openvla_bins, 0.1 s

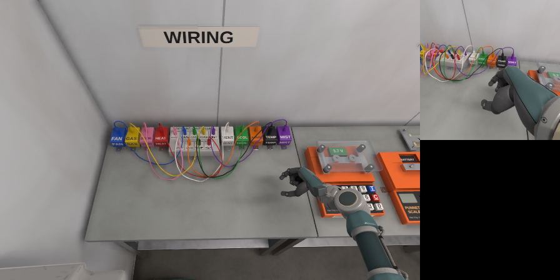R 250 152 820, -61 38 69, 7 -85 53, 25, tips 15 19 124, 15 75 125, 6 43 74, -10 40 66, -21 39 59. Base. Camera 910, 1 -54 -84

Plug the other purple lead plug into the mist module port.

done
